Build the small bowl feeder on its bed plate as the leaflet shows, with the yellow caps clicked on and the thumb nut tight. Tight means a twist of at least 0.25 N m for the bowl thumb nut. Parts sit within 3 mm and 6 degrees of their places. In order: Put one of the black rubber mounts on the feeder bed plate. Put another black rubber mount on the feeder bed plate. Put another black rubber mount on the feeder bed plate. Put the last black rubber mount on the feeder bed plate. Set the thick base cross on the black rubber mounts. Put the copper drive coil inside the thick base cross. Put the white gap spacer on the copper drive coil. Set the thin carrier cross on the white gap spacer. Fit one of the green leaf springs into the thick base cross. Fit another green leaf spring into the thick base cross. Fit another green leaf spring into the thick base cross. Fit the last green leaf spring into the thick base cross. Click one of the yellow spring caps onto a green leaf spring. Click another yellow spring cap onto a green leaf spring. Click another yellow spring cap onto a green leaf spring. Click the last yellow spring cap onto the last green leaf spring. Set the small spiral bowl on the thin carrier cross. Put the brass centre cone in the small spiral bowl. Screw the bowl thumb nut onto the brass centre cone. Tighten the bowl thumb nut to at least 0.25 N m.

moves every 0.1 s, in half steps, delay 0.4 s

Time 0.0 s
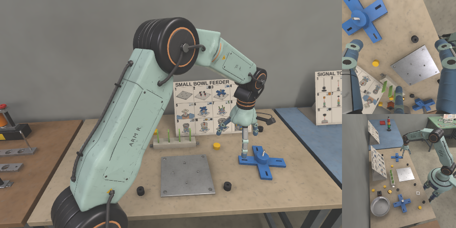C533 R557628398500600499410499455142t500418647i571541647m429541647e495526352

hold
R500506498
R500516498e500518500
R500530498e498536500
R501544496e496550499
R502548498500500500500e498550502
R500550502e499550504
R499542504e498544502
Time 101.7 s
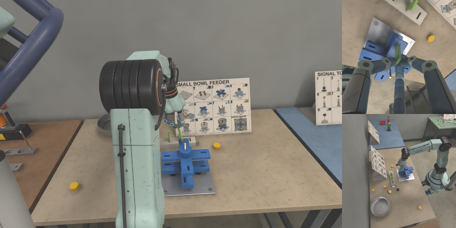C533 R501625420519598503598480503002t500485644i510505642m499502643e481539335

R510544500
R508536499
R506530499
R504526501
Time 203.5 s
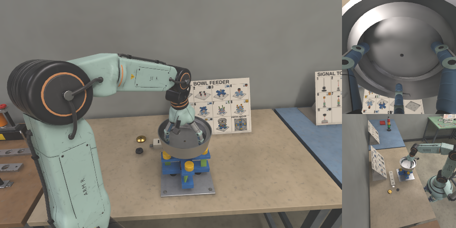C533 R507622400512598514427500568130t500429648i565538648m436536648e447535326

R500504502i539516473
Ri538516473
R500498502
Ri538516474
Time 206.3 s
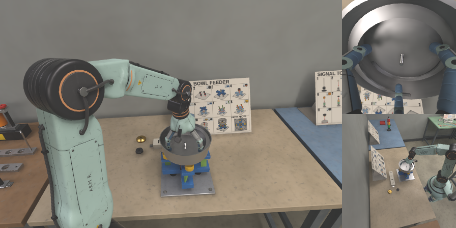C533 R507633402512598513426500567119t500436647i560534646m439535646e451536331

Rt500506500i489494500m511494500
Rt500508500i495497500m509495500
Rt500508500i496497500m505498500
Rt500508500i497498500m503498500
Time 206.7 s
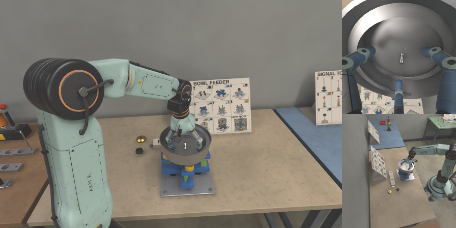C533 R507633403512598514426500567094t500442646i546527646m453527646e451536331

Rt500506500i491495499m508495499
Rt500519496i474485492m526485492
Rt500504500i496498500m504498500
Ri508505502m492505502
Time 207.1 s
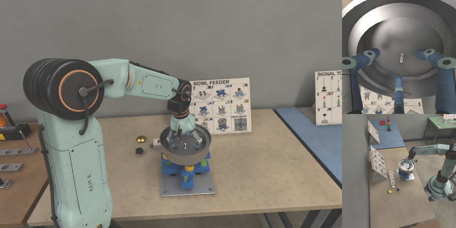C533 R507633403512598514426500567075t500451646i538522646m462522646e451536331

hold
hold
Rt500499500
hold
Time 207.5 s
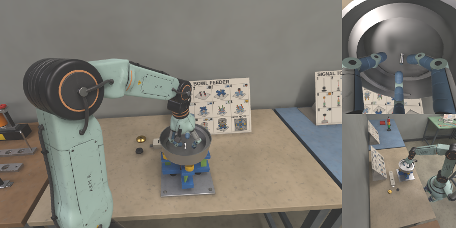C533 R507633403512598514426500567047t500463645i525514644m475514644e451536331

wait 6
R500496500
R497478495
R493456493
R491434490
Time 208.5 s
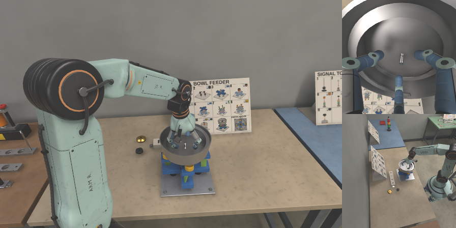C533 R507633403512598514426500567067t500458646i536521647m464521647e451536331

R487422494
R469430515498500502500
R448446542495500503500
R436472564495500505500
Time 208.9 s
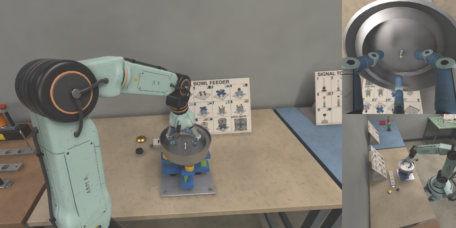C533 R506626402512598514426500567067t500458646i536521647m464521647e449536328

R430490577495498505500
R429500583495498505500
R427502585495500507500
R427502583497500508500
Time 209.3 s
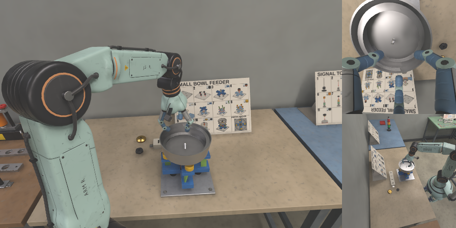C533 R498612407511599512426501567067t500458646i536521647m464521647e447535325

R427502581497500506500
R427502581497500506500
R429502583497500508500
R429502583495500507500
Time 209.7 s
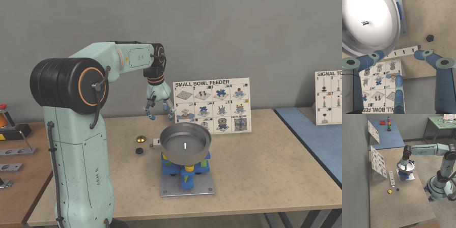C533 R483612425508599507426501567067t500458646i536521647m464521647e451538336

R429504581495500505500
R432516578497498506500
R437530572497498506500
R449552560
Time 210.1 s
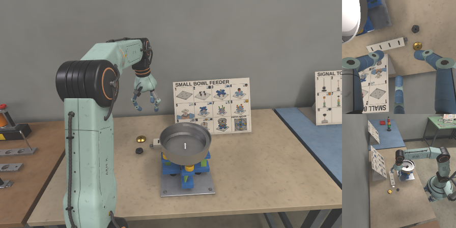C533 R467612443504600504426501567067t500458646i536521647m464521647e453544351

R462572544499500504500
R478582525
R490586512
R495588505
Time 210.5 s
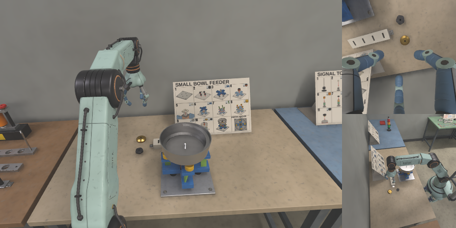C533 R453616459501600500426501567067t500458646i536521647m464521647e450556370

R500586502
R500588500
R500586500
R500584500
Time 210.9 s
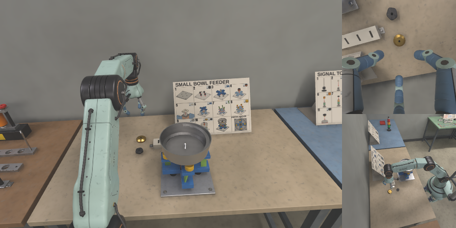C533 R449634464500600500426500567067t500458646i536521647m464521647e449563377

R500580502
R500566500
R500548500
R502524500
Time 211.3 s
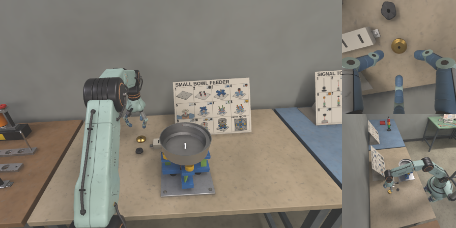C533 R448654464500600500425500567067t500458646i536521647m464521647e449566380

R500510500
hold
hold
R500520500500502500500
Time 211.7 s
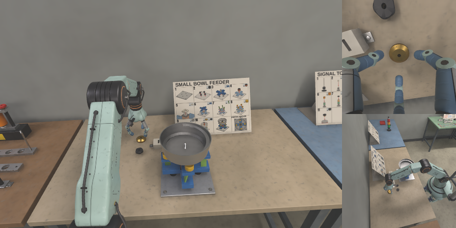C533 R448666464500600500425500567067t500458646i536521647m464521647e449570383

R500540502
R500546502
R500540500
R500524500
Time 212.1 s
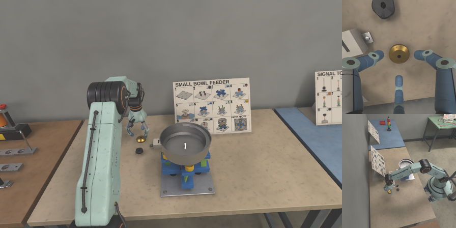C533 R448667464500600500426500567067t500458646i536521647m464521647e449570384

R500508500
hold
hold
Rt500505500i496498500m504497500
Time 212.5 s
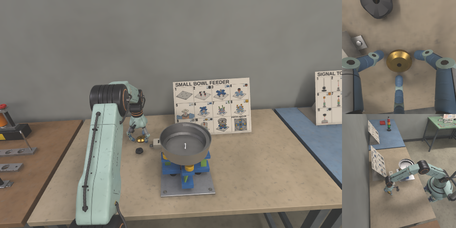C533 R448677464500600500426500567067t500458646i536521647m464521647e449574386

hold
Rm504497500
Rt500505500i496498500m504498500
Ri496498500m504498500
Rt500504500i496498500m504498500
Rt500504500i496498500m504498500
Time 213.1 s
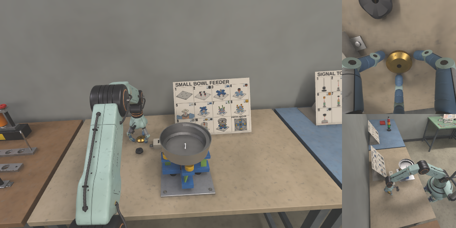C533 R448677464500600500426500567061t500462646i534520646m466519647e449574386

Rt500504500i496498500m504498500
Rt500499500i496498500m501500500
Rt500502499i497498499m504498499
Rt500507498i492495497m509495497
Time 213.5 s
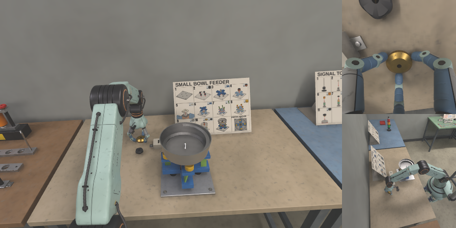C533 R448677464500600500426500567052t500466646i531518646m471517647e449574386

Rt500511497i488493496m513492495
hold
Ri488493496
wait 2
R500478500
R500452500
R500420500500500500500
R500400500
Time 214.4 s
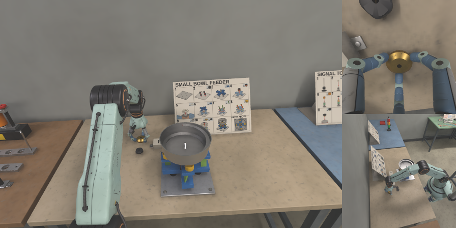C533 R448677464500600500426500567047t500469646i528516646m473516646e449574386

R500390500
R500390500
R500388500
R500390498
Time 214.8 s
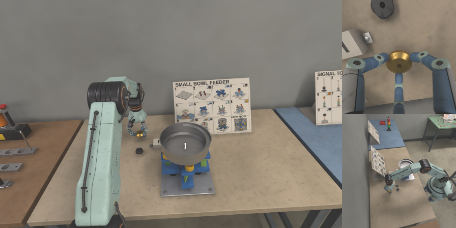C533 R448664464500600500426500567047t500469646i528516646m473515646e449570384

R508392491
R517398481
R539410464
R555432449
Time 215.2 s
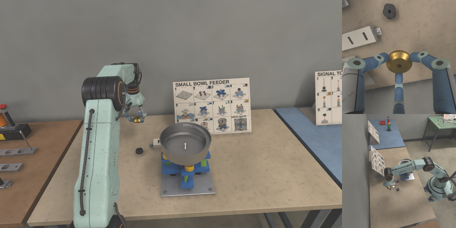C533 R448640464500600500426500567047t500469646i528516646m473515646e449564379

R570458435
R577480428
R580494424
R580498424
